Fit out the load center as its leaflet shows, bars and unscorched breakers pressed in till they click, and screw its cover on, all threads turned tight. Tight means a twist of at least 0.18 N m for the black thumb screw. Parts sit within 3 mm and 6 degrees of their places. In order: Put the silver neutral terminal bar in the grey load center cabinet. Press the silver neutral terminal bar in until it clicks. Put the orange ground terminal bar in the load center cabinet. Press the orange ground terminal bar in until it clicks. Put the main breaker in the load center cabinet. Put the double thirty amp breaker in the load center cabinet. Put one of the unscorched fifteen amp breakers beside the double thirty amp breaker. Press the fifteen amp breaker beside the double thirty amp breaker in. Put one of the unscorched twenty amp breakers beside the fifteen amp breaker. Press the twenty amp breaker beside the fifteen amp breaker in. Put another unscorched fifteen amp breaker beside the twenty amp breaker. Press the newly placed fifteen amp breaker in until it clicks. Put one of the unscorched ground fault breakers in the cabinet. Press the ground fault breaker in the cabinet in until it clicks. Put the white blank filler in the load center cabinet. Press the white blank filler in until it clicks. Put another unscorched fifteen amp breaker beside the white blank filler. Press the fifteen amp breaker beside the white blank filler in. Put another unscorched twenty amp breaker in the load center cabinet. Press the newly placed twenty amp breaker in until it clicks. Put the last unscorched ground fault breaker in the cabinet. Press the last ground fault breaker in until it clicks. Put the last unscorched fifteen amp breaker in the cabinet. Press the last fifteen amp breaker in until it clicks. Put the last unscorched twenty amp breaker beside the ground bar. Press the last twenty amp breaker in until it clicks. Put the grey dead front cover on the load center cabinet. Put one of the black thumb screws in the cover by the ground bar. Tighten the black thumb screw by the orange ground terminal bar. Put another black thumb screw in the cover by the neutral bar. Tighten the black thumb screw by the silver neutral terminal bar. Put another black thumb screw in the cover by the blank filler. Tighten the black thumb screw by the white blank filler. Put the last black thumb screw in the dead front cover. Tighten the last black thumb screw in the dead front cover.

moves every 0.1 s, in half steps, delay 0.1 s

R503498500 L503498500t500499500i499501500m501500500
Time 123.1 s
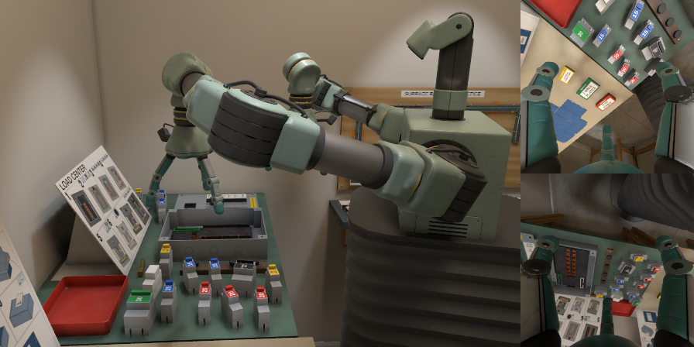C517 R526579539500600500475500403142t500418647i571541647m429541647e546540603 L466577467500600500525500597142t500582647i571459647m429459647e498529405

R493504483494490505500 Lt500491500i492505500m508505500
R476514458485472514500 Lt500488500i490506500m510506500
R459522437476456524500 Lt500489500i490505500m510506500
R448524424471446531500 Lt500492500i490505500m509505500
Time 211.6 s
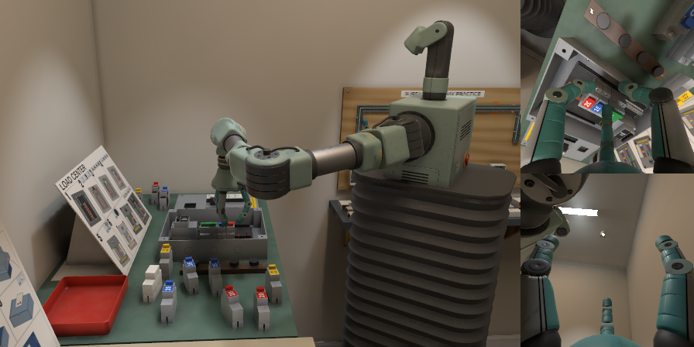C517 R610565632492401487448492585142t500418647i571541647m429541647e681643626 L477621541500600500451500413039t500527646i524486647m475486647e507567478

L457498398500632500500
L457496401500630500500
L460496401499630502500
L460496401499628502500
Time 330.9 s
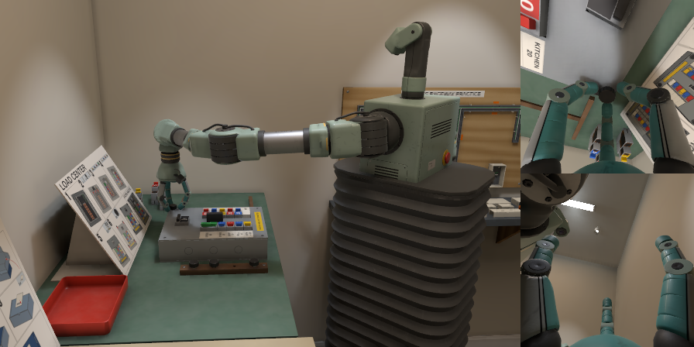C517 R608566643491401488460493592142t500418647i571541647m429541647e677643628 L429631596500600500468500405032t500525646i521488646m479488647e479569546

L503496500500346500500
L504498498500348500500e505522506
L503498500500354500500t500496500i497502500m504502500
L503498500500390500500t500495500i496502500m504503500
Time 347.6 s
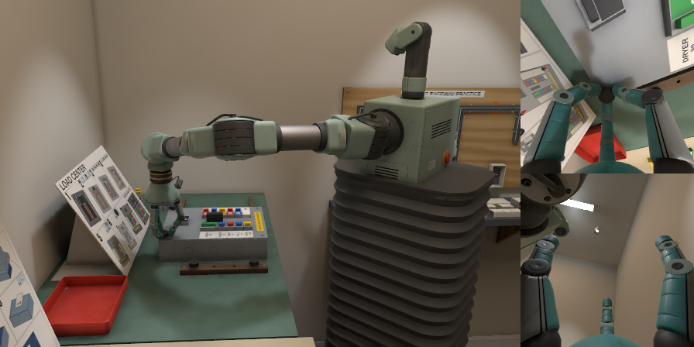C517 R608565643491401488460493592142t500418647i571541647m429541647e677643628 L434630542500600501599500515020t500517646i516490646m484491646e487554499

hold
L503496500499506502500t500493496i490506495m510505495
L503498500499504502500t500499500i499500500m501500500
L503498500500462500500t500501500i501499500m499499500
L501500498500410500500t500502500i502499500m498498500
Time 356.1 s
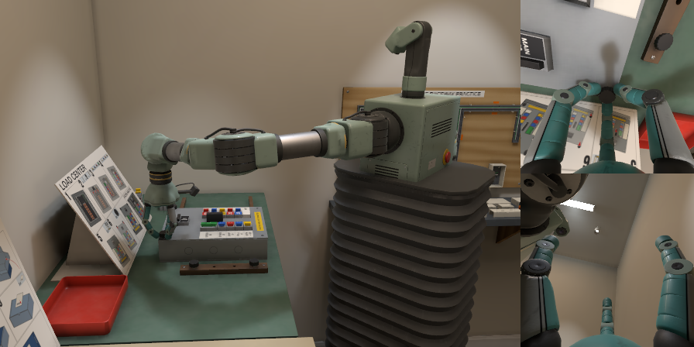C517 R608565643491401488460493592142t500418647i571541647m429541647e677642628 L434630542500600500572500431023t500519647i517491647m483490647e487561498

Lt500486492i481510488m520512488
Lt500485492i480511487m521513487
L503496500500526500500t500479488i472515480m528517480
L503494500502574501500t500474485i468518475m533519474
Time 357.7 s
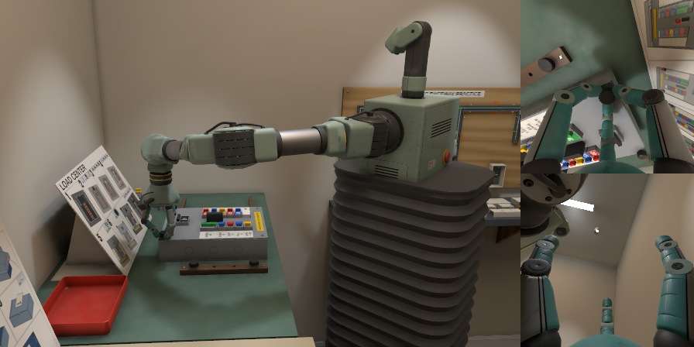C517 R607565643491401488460493592142t500418647i571541647m429541647e677643628 L433631542500600500400500496018t500517645i514491645m484492646e487558498

L504494501499654502500
L504494501499654502500i469520474m535517473
L504494501500652500500e497488508
Re496502502 L503492500500652500500
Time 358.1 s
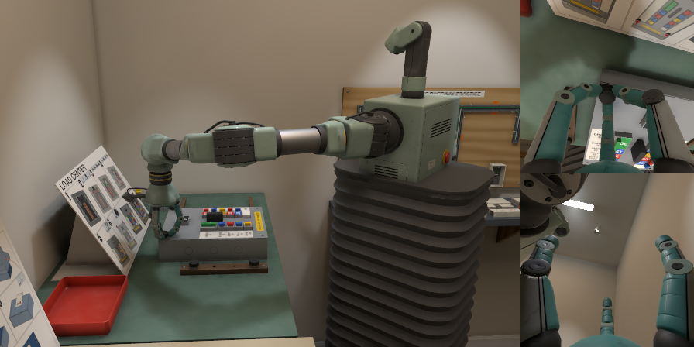C517 R607565643491401488460493592142t500418647i571541647m429541647e677643628 L433631542500600500435500576018t500517645i514491645m484492646e487557498

L503492500499654502500
L503494500499654502500
L503492500499654502500
L503492500500654500500e497490508
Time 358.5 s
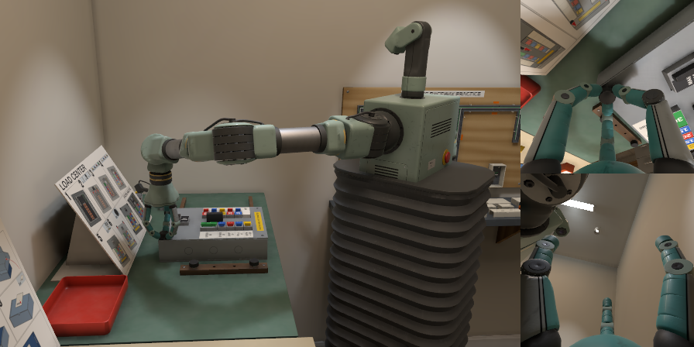C517 R607566643491401488460493592142t500418647i571541647m429541647e677643628 L433631543500600500529500596018t500517645i515491646m484492646e487556499

L503492500500654500500e497488508
L503492500500654500500e498490506
L503492500500630500500t500486493i483512489m520509489e499494504
L503492500500588500500t500499500i499500500m501500500e499494504
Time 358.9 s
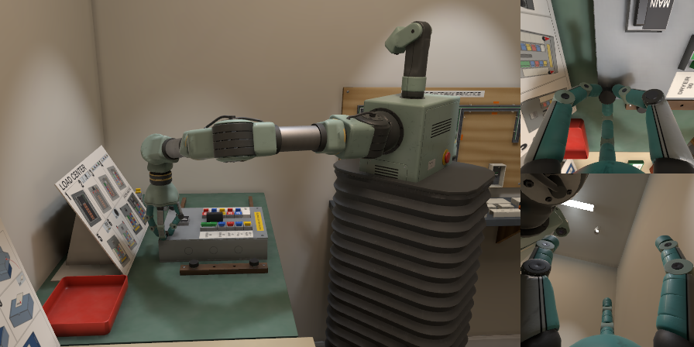C517 R607565643491401488460493592142t500418647i571541647m429541647e677643628 L434631543500600500588500547018t500517645i515491646m485492646e487554499

L503492500502520501500t500501500i501499500m499499500e498498503
L503494500502444501500t500502500i502499500m498499500e499500502
L503496500500388500500t500503499i502499499m498499499
L503496500500358500500
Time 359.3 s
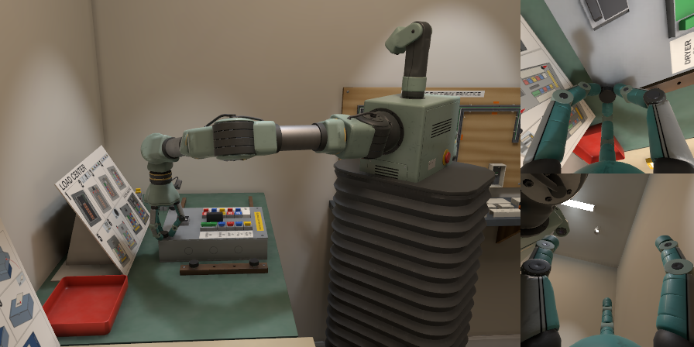C517 R608565643491401488460493591142t500418647i571541647m429541647e677643628 L434631542500600501597500524024t500520646i517490646m482490647e487554499

L503498500500348500500
L504498501500346500500t500501500i502499500m498498500
L506498499500346500500t500501501i502499501
L506496499500348500500t500502501i502499501
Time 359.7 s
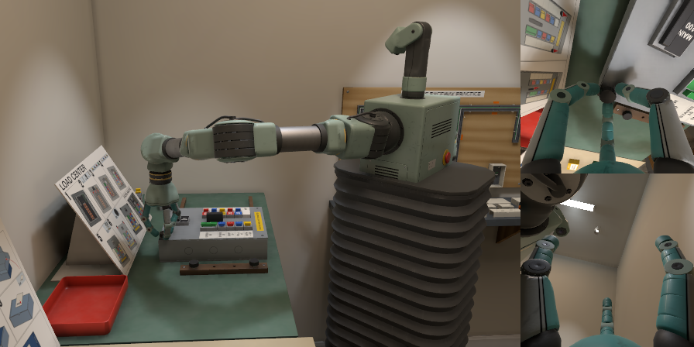C517 R607565643491401488460493592142t500418647i571541647m429541647e677643628 L433631542500600500546500589028t500522645i519489646m481489646e487555499

L503496500500348500500i502499501m499499501
L503496500500346500500
L502496501502346501500e498504503
L502496501502346501500
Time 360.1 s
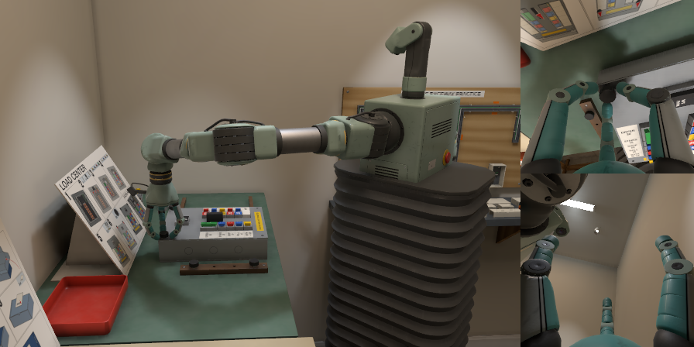C517 R608565643491401488460493592142t500418647i571541647m429541647e677643628 L434631542500600500450500586032t500524646i521488647m479488647e487557498

L503496500502346501500
L503498500500346500500
L503496500500346500500
L504498501501346498500
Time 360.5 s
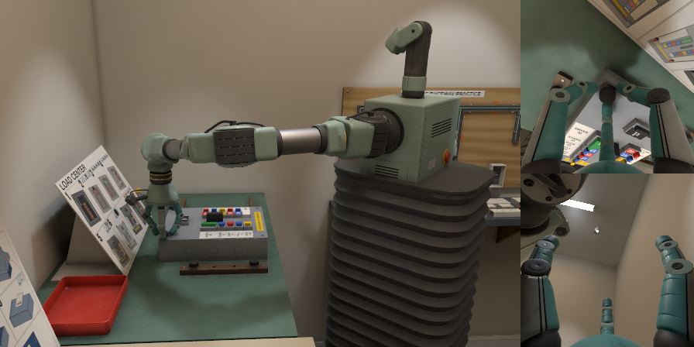C517 R608565643491401488460492592142t500418647i571541647m429541647e677643628 L433631542499600500401499514032t500524646i521488647m479488647e487558498

L504496501500348500500e499504502
L504496501500348500500
L502496501500346500500
L502496501502346501500
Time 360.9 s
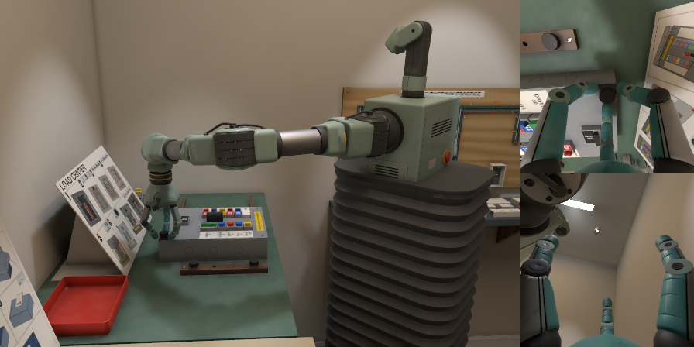C517 R608565643491401488460493592142t500418647i571541647m429541647e677642628 L434630542500600500427500432032t500524646i521488647m479488647e487559498

L503498500500346500500
L503496500500346500500
L503496500501346498500e499504502
L503496500502346501500
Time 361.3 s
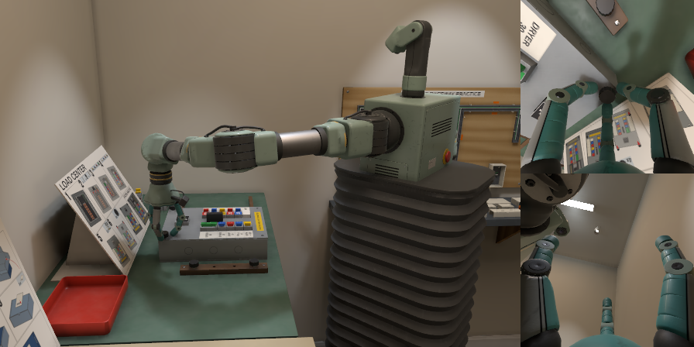C517 R608566643491401488460493592142t500418647i571541647m429541647e677642628 L433631542500600500508500400032t500524646i521488647m479488647e487560498

L504496501502370501500t500496501i496503500m505503500
L503496500500412500500
L503496500500482500500t500495500i495503500m505503500
L503496500500556500500t500494500i495502500m505503500
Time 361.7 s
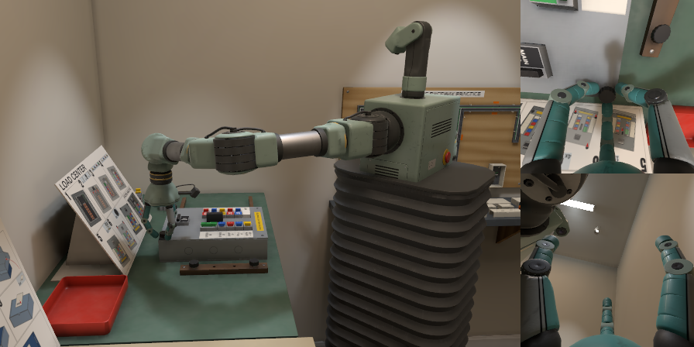C517 R608565643491401488460493592142t500418647i571541647m429541647e677643628 L434631542500600500567500426026t500521647i518490647m482489647e487561497

L503496500500612500500t500496498i495503497m506503497
L503496500500642500500t500487493i483510490m518510489
L503496500500652500500t500479487i474517481m528515480
L504496501499654502500
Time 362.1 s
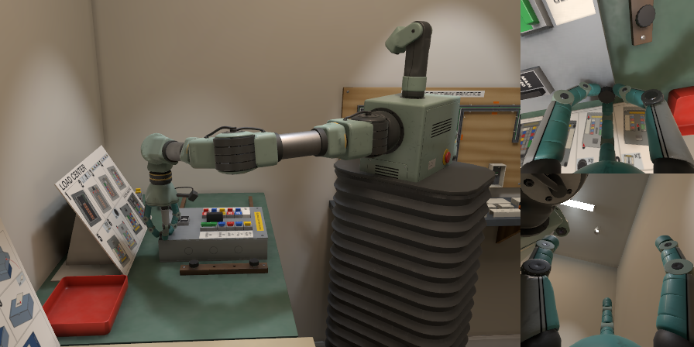C517 R607565643491401488460493592142t500418647i571541647m429541647e677643628 L433631542500600500515500401020t500517646i516490646m484492646e487560498

Re497502500 L504494501499654502500t500477487i471518478m530516477e497486505
L504494501499654502500t500476485i469520475m532517474
L504494501500654500500t500475485m533518474
L504494501500652500500m534517474
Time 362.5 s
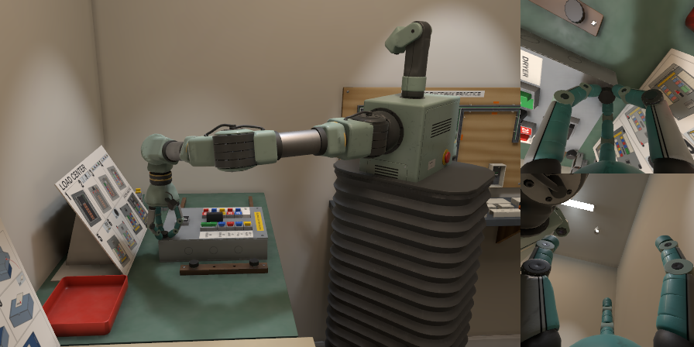C517 R607565643491401488460493592142t500418647i571541647m429541647e677643628 L433631542500600500432500427018t500517645i515490646m484492646e487559498

L504492501500652500500
L504492501499654502500
L504492501499654502500
L503492500499654502500
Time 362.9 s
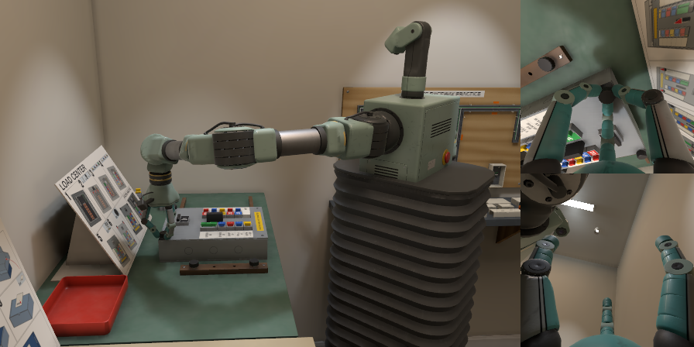C517 R607565643491401488460493592142t500418647i571541647m429541647e677643628 L433631542500600500400500507018t500517645i515491646m485492646e487558498

L503492500500654500500
Re494502501 L503492500500654500500e498488506
L503492500500654500500e497488508
L503492500499654502500i470521475m534516474e498488506
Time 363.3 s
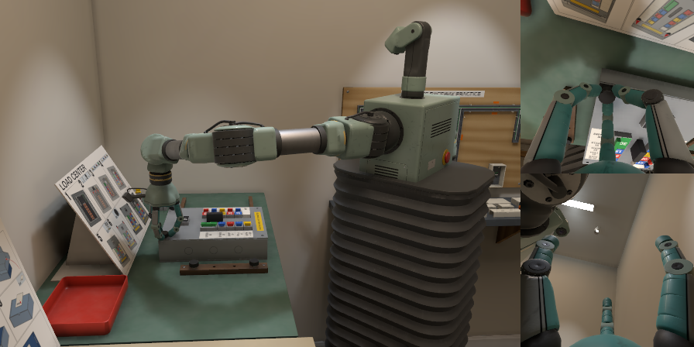C517 R607566643491401488460493592142t500418647i571541647m429541647e677643628 L434631543500600500443500582018t500517645i515491646m485492646e487556499

L503492500499646502500e499490504
L503492500500636503500
L503492500500626500500
L503492500500620500500
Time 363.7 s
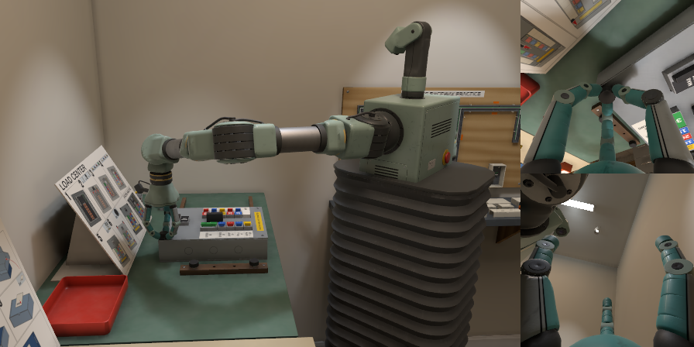C517 R607565643491401488460493592142t500418647i571541647m429541647e677643628 L434631543500600500523500597018t500517646i515491646m485492646e487555499

L503492500500616500500
L503492500500616500500
L503492500499616502500
L503492500499616502500
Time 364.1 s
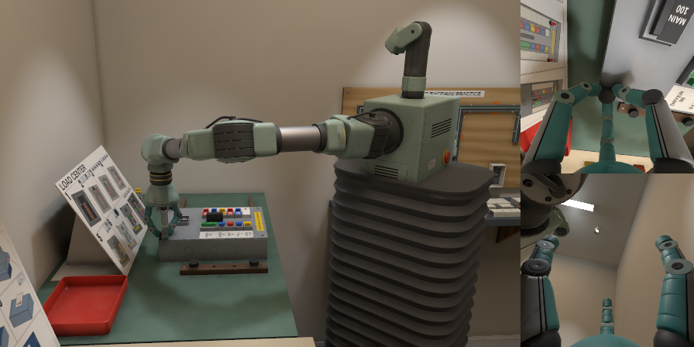C517 R607565643491401488460493592142t500418647i571541647m429541647e677643628 L434631542500600500574500567018t500517646i515491646m485492646e487555499

L503492500499616502500
L503492500500616500500
L503492500500598500500
L503492500500562500500i471523475m535514474
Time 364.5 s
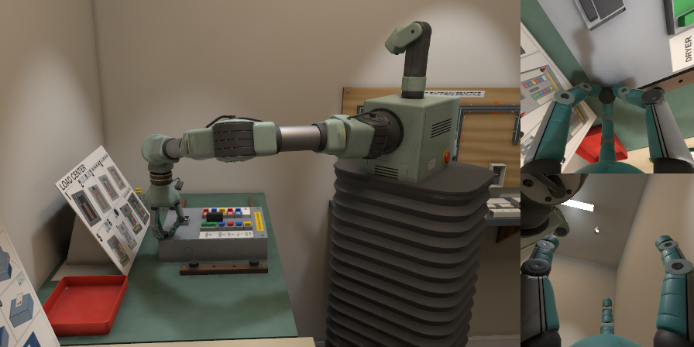C517 R607565643491401488460493592142t500418647i571541647m429541647e677643628 L434631542500600500600500506018t500517645i514490646m484493646e487554499

hold
L503496500500500500500i474525476m536511474
hold
hold
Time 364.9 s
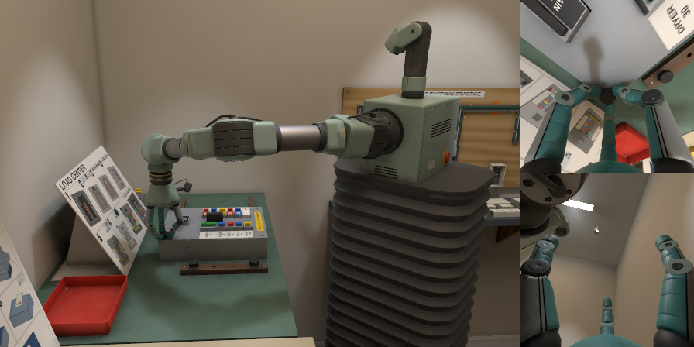C517 R607565643491401488460493592142t500418647i571541647m429541647e677643628 L434631543500600500598500480018t500517646i512489645m483495646e487554499

Li475526476m537510474
hold
Lt499476486i475525477m536511475
Lt500488494i487512491m518507491
Lt500501500i499500500m500500501
Lt500501500i501499500m499499500
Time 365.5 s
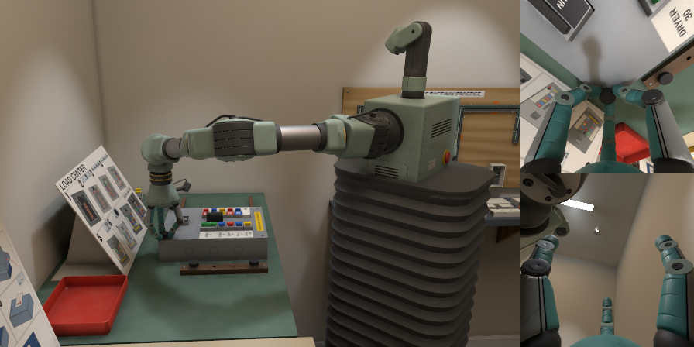C517 R608566643491401488460493592142t500418647i571541647m429541647e677643628 L434631543500600500599500483019t500518646i513489646m482494646e487554499

Lt500502500i502499500m498498500
Lt500503499i503499499m498498499
Lt500505500i506499500m496495500
Lt500505500i507499500m497495500
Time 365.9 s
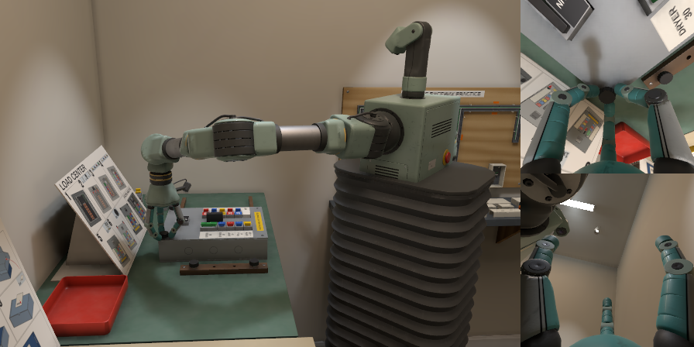C517 R607565643491401488460493592142t500418647i571541647m429541647e677643628 L434631542500600500599500483026t500521646i516487646m480493646e487554499

L504496501t500503501i505500501
Lm499498500
hold
L503488500t500501500m500499500
L503474500
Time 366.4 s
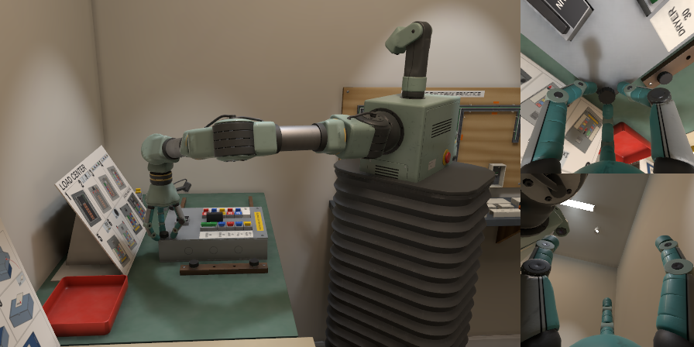C517 R608565643491401488460493592142t500418647i571541647m429541647e677643628 L434631543500600500599500483035t500525647i522487646m477488646e487554499

L510454500
L522438501
L528434498
L532444500
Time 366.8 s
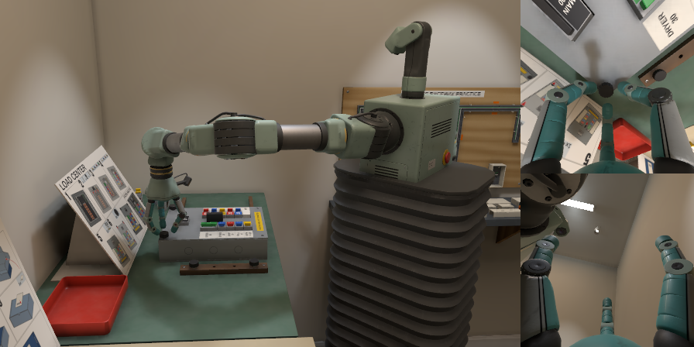C517 R607566643491401488460493592142t500418647i571541647m429541647e677643628 L435625542500600500599500483036t500526646i522487647m477487646e488552497

L526462498
hold
hold
hold
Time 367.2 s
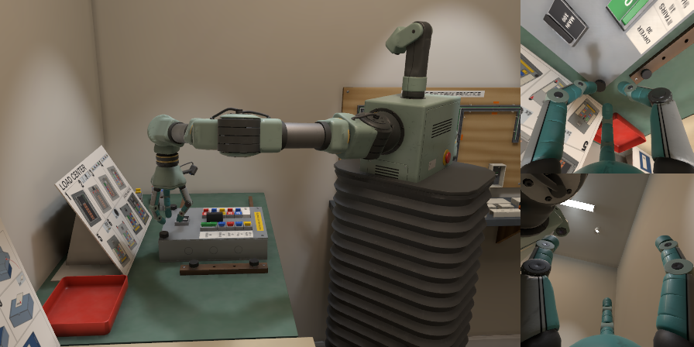C517 R608565643491401488460492592142t500418647i571541647m429541647e677643628 L439618542500600500599500483036t500526646i522487647m477487646e490550494

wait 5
L504496501
hold
hold
hold
B499499502
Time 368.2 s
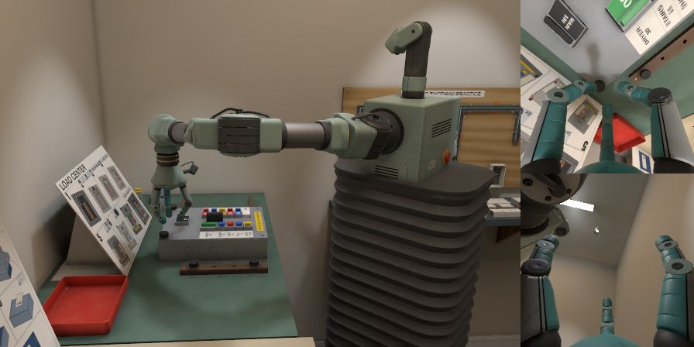C517 R608565643491401488460493592142t500418647i571541647m429541647e677643628 L439618542500600500599500483036t500526646i522487647m477487646e490550494

L503496500 B491494511
B479487524
B471483533
B474484530
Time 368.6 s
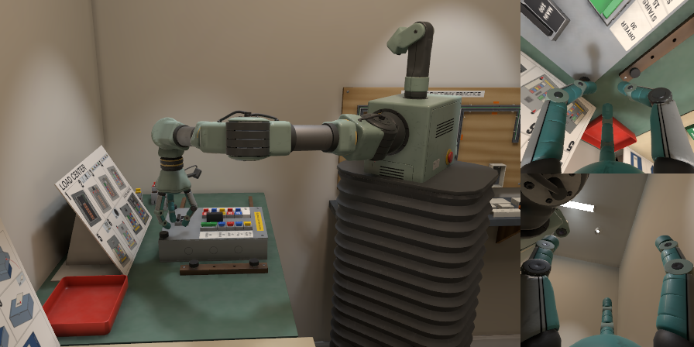C517 R611566642491401487455493589142t500418647i571541647m429541647e683643630 L449619531500600500599500489036t500526646i522487647m477487646e504550484

B485491517
hold
hold
hold
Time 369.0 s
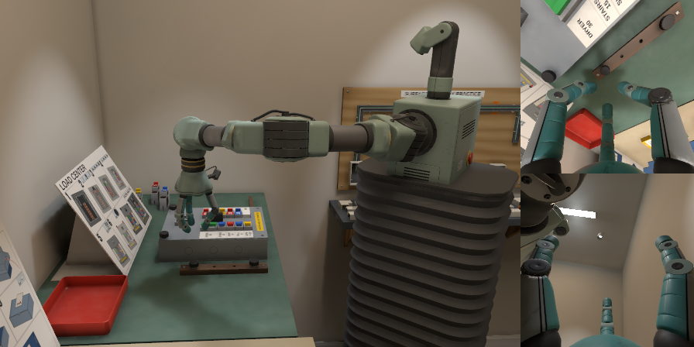C517 R616565640492401487452492588142t500418647i571541647m429541647e685643631 L457617524499600500600501492036t500526646i522487647m477487646e510550481

hold
hold
hold
hold
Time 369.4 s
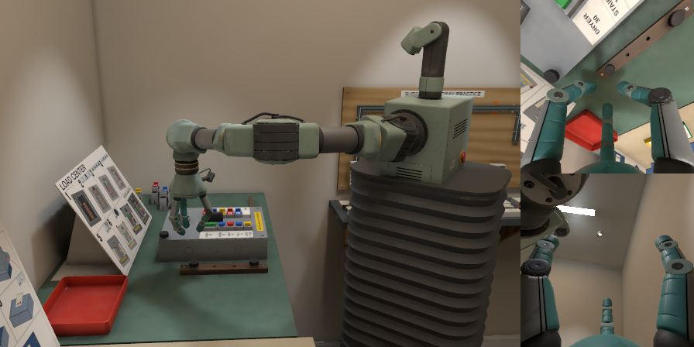C517 R614565640492401487452492588142t500418647i571541647m429541647e684643631 L455618525500600500600500492036t500526646i522487647m477487646e510550481

hold
hold
hold
hold
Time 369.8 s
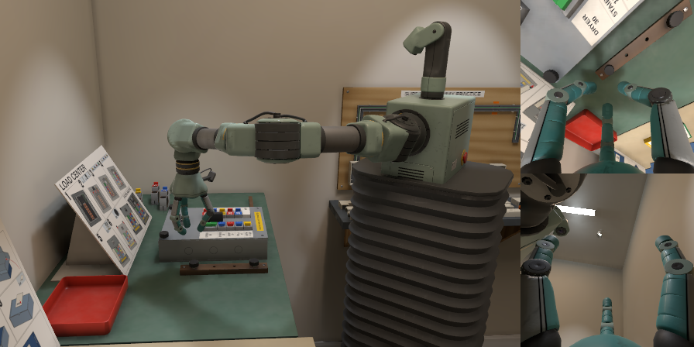C517 R613566641492401487452493588142t500418647i571541647m429541647e684643631 L455618525500600500600500492036t500526646i522487647m477487646e510550481

hold
L510514500500480500500t500501500i501500500m499499500
L512536501500456500500
L512566501500428500500
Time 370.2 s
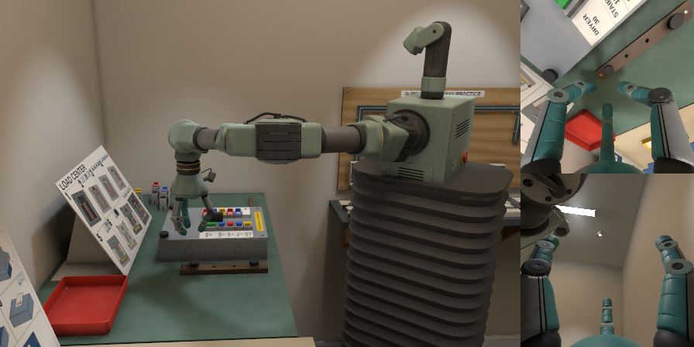C517 R614565640492401487452492588142t500418647i571541647m429541647e685643631 L456621525500600500600500502037t500527646i523487647m477487646e510551481

L510582500500414500500i501500500
L508580499502432501500
L507566500
L504540501
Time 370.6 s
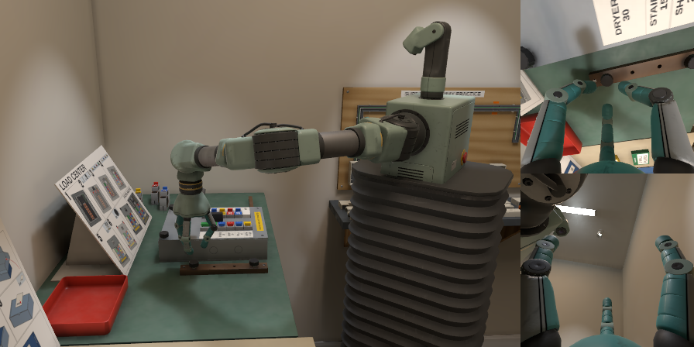C517 R614565640492401487452493588142t500418647i571541647m429541647e684643631 L457633525500600500592500538038t500527646i523487647m477487646e510555481

hold
hold
hold
hold
L503514500497500500500
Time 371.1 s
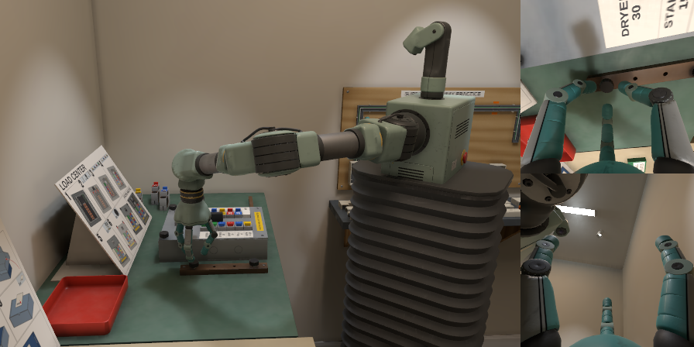C517 R614565640492401487452493588142t500418647i571541647m429541647e684643631 L457637525500600501591500541038t500527646i523487647m476487646e509557482

L502532501i499500500
L502538501t500496499i494503498m505503498
L502532501t500497500i497502500m503501500
L502518501t500489500i492505500m509505500
